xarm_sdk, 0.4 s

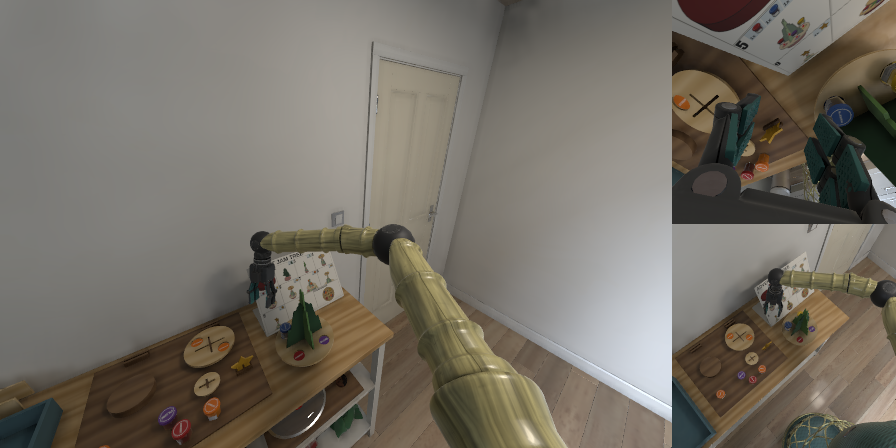R 871 -113 204, -16 16 -97, -71 -70 0, 62. Camera 132 -45 828, 81 -43 -40, -47 -88 0
arm.set_servo_cartesian([871.4, -112.8, 204.4, -180.0, 13.3, -45.6])
arm.set_gripper_position(473)

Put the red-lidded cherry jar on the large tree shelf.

arm.set_servo_cartesian([824.8, 0.6, 205.0, -180.0, -4.5, -25.9])
